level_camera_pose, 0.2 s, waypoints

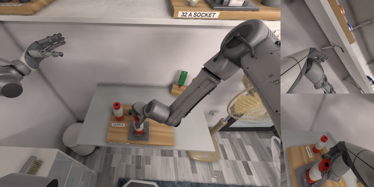R -10 633 348, -2 100 -1, -54 0 84, 35, tips 14 24 134, 25 75 135, 7 75 135, -11 47 60. L -333 278 491, 94 -10 33, 33 3 -94, 104, tips 9 10 133, 25 -112 135, 7 -113 135, -11 -113 131. Camera 818, 0 77 64, 100 0 0
R498658337498600499446500584035t500500500i500500500m500500500r500500500 L417570373594490533533503406104t500500500i500500500m500500500r500500500

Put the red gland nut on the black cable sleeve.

R499659337500600500497500600019t499520495i499491498m501492498 L417569373594490533533503406104
